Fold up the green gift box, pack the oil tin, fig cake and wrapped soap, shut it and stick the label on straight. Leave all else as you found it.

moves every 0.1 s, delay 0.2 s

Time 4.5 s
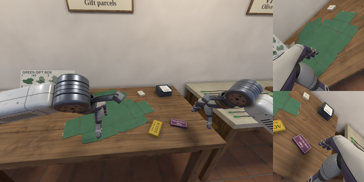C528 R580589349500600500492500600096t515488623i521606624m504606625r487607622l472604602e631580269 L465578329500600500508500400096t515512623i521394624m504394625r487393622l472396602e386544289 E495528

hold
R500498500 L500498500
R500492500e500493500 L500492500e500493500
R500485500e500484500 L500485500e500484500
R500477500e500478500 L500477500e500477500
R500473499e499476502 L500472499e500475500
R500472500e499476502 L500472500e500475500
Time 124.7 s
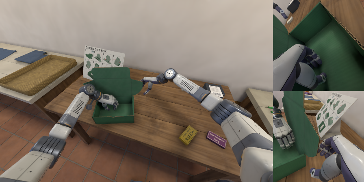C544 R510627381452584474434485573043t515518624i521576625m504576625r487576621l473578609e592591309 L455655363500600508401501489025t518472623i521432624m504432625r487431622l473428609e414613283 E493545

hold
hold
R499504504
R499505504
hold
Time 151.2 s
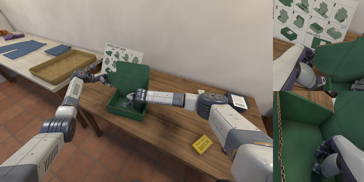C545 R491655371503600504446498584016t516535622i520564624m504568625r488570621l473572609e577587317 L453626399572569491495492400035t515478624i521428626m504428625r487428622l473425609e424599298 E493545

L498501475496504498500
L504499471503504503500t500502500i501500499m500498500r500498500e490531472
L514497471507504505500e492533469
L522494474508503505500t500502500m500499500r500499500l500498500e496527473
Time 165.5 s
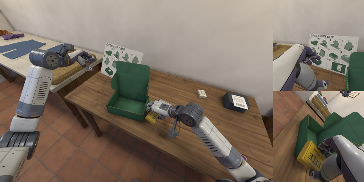C545 R520626335490594532419474552051t515513624i521579625m504579626r487577621l473575609e598624259 L437578384551580533515529405058t515490624i521417626m504417625r487417622l472414609e396598283 E493545

R449496528501495495500
R450499530501495494500
R451501532501495492500
R453505534501496490500
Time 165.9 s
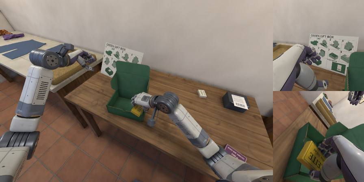C545 R500625346494595532414479546051t515513624i521579625m504579626r487577621l473575609e580625278 L437578384551580533515529405058t515490624i521417626m504417625r487417622l472414609e396598283 E493545

R455508537501497489500
R459512538500497489500e464474541
R463515538500497489500e474465543
R475519532500498491500e481472531
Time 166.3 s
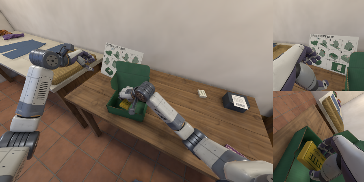C545 R482628360507594532409492542051t515513624i521579625m504579626r487577621l473575609e562618295 L437578384551580533515529406058t515490624i521417626m504417625r487417622l472414609e396598283 E493545

R484523522500499494500e484486515
R493530510
R498535503
R501540500
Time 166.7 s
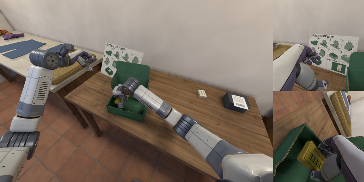C545 R475635370516594532408502540051t515513624i521579625m504579626r487577621l473575609e557610303 L437578384551580533515529405058t515490624i521417626m504417625r487417622l472414609e396598282 E493545

R501539500
R500531500
R500522500t500514499i500493500m500494499
R500511500t500505500i500498500m500498500r500499500
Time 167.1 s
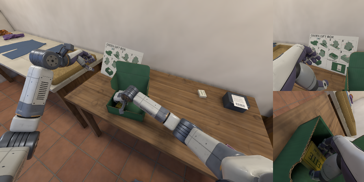C545 R474651370515594532408501540051t515513624i521579625m504579626r487577621l473575609e556615299 L437578384551580533515529405058t515490624i521417626m504417625r487417622l472414609e396598283 E493545

Rt500499500i500501500m500501500r500501500l500501500
R501501499t500497500i500503500m500504500r500504500l500504500
Rt500495500i500505500m500505500r500506500l500506500
Rt500492500i500510500m500509500r500512500l500515499
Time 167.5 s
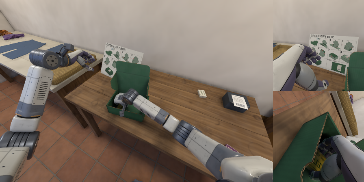C545 R474654370515593532408501540054t515511624i521580625m504580626r487577621l473575609e555616299 L437578384551580533515529406058t515490624i521417626m504417625r487417622l472414609e396598283 E493545

Rt500494500i500510500
Rt500497500i500509500m500504500r500506500
Ri500505499m500501499l500502500
Rt500501500
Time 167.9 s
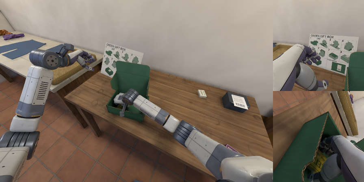C545 R475654370515593532408501540071t515504625i521591626m504589626r487589621l473591608e556616298 L437578384551580533515529406058t515490624i521417626m504417625r487417622l472414609e396598283 E493545

Ri500498500
Ri500496500
hold
Ri500496500
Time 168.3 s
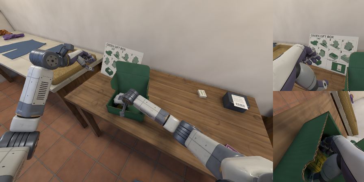C545 R475654370515594532408501540071t515505625i521592625m504589625r487590621l473591608e556616298 L437578384551580533515529406058t515490624i521417626m504417625r487417622l472414609e396598283 E493545

R500493500i500498500
R500481499
R500467497
R500456493
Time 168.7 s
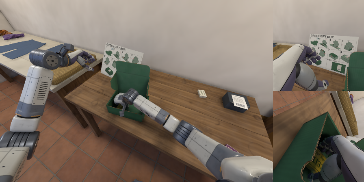C545 R475651370515594532408501540069t515505625i521588625m504589625r487590621l473591608e556615299 L437578384551580533515529405058t515490624i521417626m504417625r487417622l472414609e396598283 E493545

R503455490
R509461488499499502500
R521470484498499505500t500499500i500501500
R535476478497497508500
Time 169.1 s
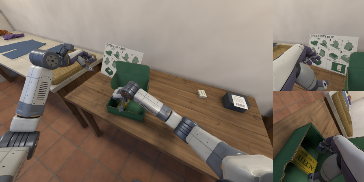C545 R475636367515593532408501540069t515505625i521588625m504589625r487590621l473591608e557613302 L437578384551580533515529406058t515490624i521417626m504417625r487417622l472414609e396598283 E493545

R546480473496496509500i500502500m500501500r500501500l499501500
R551485472496495508500
R553489472497495507500t500499500
R554492472497495506500r500501500
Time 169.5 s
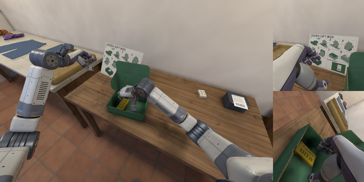C545 R489627358503596529407492536070t515504625i521590625m504590625r487590621l473592608e571614298 L437578384551580533515529405058t515490624i521417626m504417625r487417622l472414609e396598283 E493545

R554496473497495505500t500498500i500501501m500501501l500502499
R554499474497494503500t500499500
R555503474498493502500t500499500i500501500m500501500r500501500
R555505475498492501500
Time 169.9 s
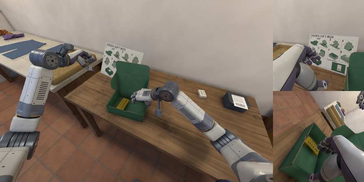C545 R512624345493596526405486529073t515503625i521591626m504591626r487591621l473591609e599612283 L437578384551580533515529406058t515490624i521417626m504417625r487417622l472414609e396599283 E493545

R555508476499492500500t500499500m500501500r500502500
R555509476499492499500i500501500m500501500
R554510476500491499500t500499500m500501500l499504499e542465458
R554511476500490498500
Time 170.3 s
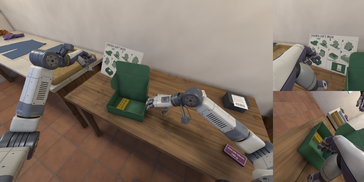C545 R531626336490597524403485520074t515502625i521592625m504592626r487592621l473591609e615605271 L437578384551579533515529406058t515490624i521417626m504417625r487417622l472414609e396598283 E493545

R553512477501490498500t500499500i500501500m500501500
R552513477501490497500
R551512478502489497500t500499500m500501500r500501500l500501500e517471465
R551512477502488497500e505494462
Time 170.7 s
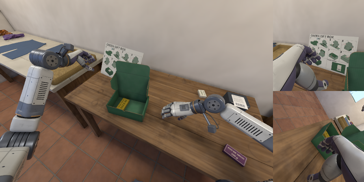C545 R554631326489596524401487505077t515501625i521593625m504593625r487593621l472594607e633584252 L437578384551579533515529406058t515490624i521417626m504417625r487417622l472414609e396599283 E493545

R551513476502488497500t500499500i500501500m500501500e498508459
R553513475502488497500
R554513474502487497500t500499500i500501500m500501500r500501500l500502499
R554512474502486497500
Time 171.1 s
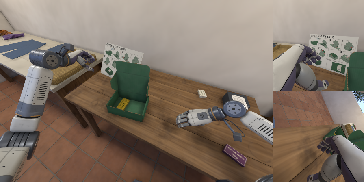C545 R572635318488596525401491490078t515500625i521594625m504593625r487594621l472594607e634583240 L437578384551579533515529406058t515490624i521417626m504417625r487417622l472414609e396599283 E493545

R554512474502485497500t500499500i500501500m500501500
R554511473503485497500
R554510472503484498500m500501500r501501500
R555509471503483498500e499495486
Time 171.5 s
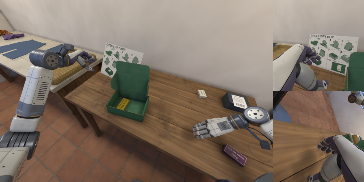C545 R596639307486595528405495469080t514499624i521595625m504594625r487595621l473594608e631586225 L437578384551580533515529406058t515490624i521417626m504417625r487417622l472414609e396599283 E493545

R554508472502483498500t501499500i500501500m500501500r500501500l499503499
R553507472502483498500
R550506473502483498500r500501500
R545505475502485499500
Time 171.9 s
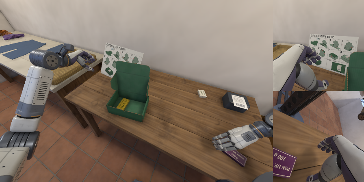C545 R614642297482594529413499450082t515498624i521595625m504595625r488595621l473595607e631585221 L437578384551580533515529406058t515490624i521417626m504417625r487417622l472414609e396599283 E493545

R532503481501489499500
R516502489
hold
hold
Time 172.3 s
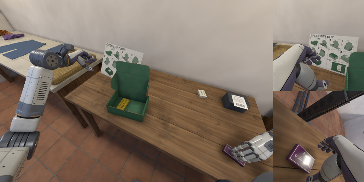C545 R629643289477593528424501435082t515498624i521596625m504595625r488596621l472597606e631583220 L437578384551580533515529406058t515490624i521417626m504417625r487417622l472414609e396599283 E493545

hold
R500501500500500500500
hold
R500506499t500503500i500498500m500499500r500499500l500499500
R499515498t500506501i500497501e501500502
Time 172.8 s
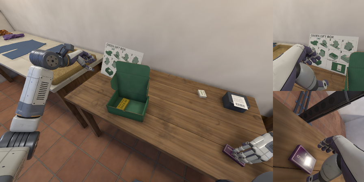C545 R629643288478593528424501435082t515498624i521596625m504595625r488596621l472597606e631583220 L437578384551580533515529406058t515490624i521417626m504417625r487417622l472414609e396599283 E493545

R499522498500501500500t500502500i500499500r500498500l500499501
R499523498t500505500i500497500m500498500
R500520499t500499500i500501500m501500500r500497500l500498501
R500517500t500504500i500498500m500498500
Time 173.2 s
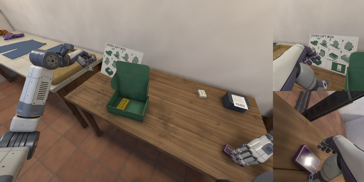C545 R629649288478593528424501435077t515502625i521593626m504595625r488595621l472595607e631583220 L437578384551580533515529406058t515490624i521417626m504417625r487417622l472414609e396598283 E493545

R500511500t499500500i500499500m500499500
R500505500t500505500i500497500m500498500
Rt500498500i500501500m500500499
Rt500503500i500499500m500499500
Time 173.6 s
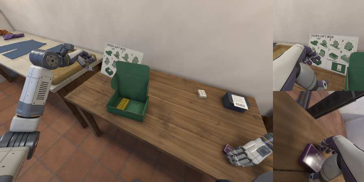C545 R629655287478593528424501435072t515505625i521591626m504593625r488592621l472594607e631585221 L437578384551580533515529406058t515490624i521417626m504417625r487417622l472414609e396598283 E493545

Ri500497500m500495500r500495500l500491502
Rt500502499l500490502
Rt500502500i500497500m500495500r500495500l500492501
Rt500503500i500497500m500495500r500495500l500495500
Rt500504500i500497500m500495500r500495500l500496500
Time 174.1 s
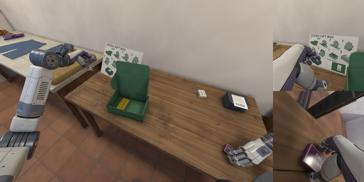C545 R629655287478593528424501435066t515507625i521589626m504589625r488589621l472586609e631585221 L437578384551580533515529406058t515490624i521417626m504417625r487417622l472414609e396598283 E493545

Ri500497500m500495500r500495500l500495500
Rt500504500i500496500m500495500r500495500l500495500
Rt500504500m500495500r500495500l500495500
Rt500504500i500496500m500495500r500495500l500495500
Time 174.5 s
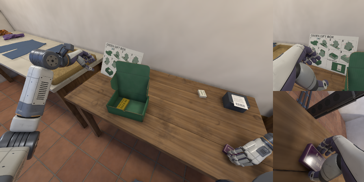C545 R629655287478593528424501435058t515511625i521585626m504583625r488583621l472580609e631585221 L437578384551580533515529406058t515490624i521417626m504417625r487417622l472414609e396598283 E493545

Rt500499500i500496500m499500500r500495500l500495500
Ri500496500r500495500l500495500
Ri500495500m500501500r500495500l500495500
Ri500495500r500495500l500495500
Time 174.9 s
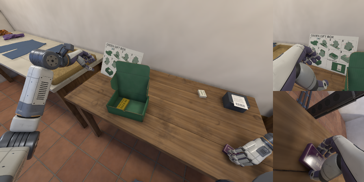C545 R629655287478593528424501435053t515512625i521581626m504580626r488577621l473574609e631585221 L437578384551580533515529406058t515490624i521417626m504417625r487417622l472414609e396598283 E493545

Rt500505500i500499500m501499500r500501500l500506500
Rt500509499i500499499m500498499
hold
Ri500496499m500497499r500499500l500501500
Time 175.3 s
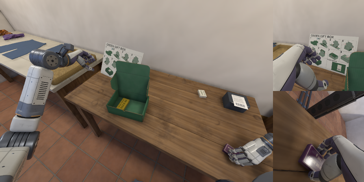C545 R629655287478593528424501435053t515511625i521578626m504580626r488573622l473572609e631585221 L437578384551580533515529406058t515490624i521417626m504417625r487417622l472414609e396598283 E493545

Rt500505500i500494500r500499500
R500500500
Ri500495500m500497500
hold
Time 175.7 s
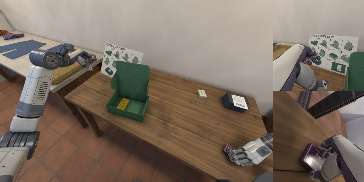C545 R629655287478593528424501435051t515513624i521579625m504579625r488574622l473575609e631585221 L437578384551580533515529406058t515490624i521417626m504417625r487417622l472414609e396598283 E493545

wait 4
R500501501
hold
hold
hold
R497493502500501500500
R490485505500503499500
R476483511499508499500
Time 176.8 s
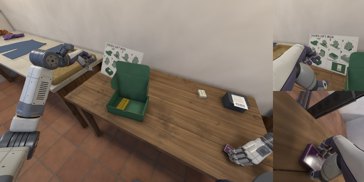C545 R629655288478593528424501435051t515513625i521578626m504579625r488574622l473575609e631585222 L437578384551580533515529406058t515490624i521417626m504417625r487417622l472414609e396598283 E493545

R462485516499513499500e497503493
R451486521499516499500
R447485523499516499500
R446485524499516500500
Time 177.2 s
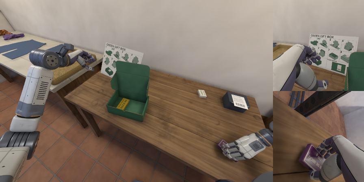C545 R619649293483594529416502446051t515512625i521578626m504579625r488574622l473575609e630585219 L437578384551580533515529406058t515490624i521417626m504417625r487417622l472414609e396598283 E493545

R445486524499516500500e499505506
R444486524499516501500e501503511
R445485523499515501500e503502515
R445485523500514502500e504502519
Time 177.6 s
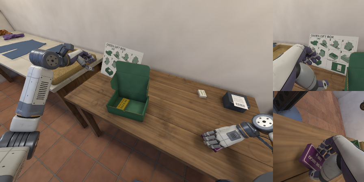C545 R598643302491595530406502465051t515512625i521578626m504579625r488574622l473575609e629588220 L437578384551580533515529406058t515490624i521417626m504417625r487417622l472414609e396599283 E493545

R445485523500514503500
R445486523500513503500
R445486523500513503500
R444486523500512503500
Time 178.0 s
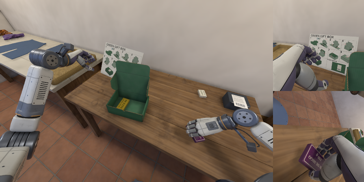C545 R574637312495595530401499486051t515512625i521578626m504579625r488574622l473575609e631588230 L437577384551580533515529406058t515490624i521417626m504417625r487417622l472414609e396598283 E493545

R444486523501512504500e496508542
R445487523501511504500e486524540
R445488523501510505500e475539538
R445489523501510505500e466545539
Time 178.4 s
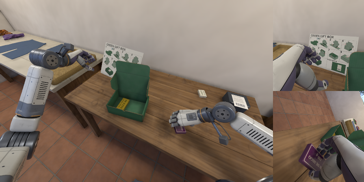C545 R552632321496595531400495502051t515512625i521578626m504579625r488574622l473575609e630591247 L437578384551580533515529405058t515490624i521417626m504417625r487417622l472414609e396598283 E493545

R445489523501509505500e460545539
R444489524502509504500e454542540
R444490525502508504500e450537540
R445492526502508503500e447531538
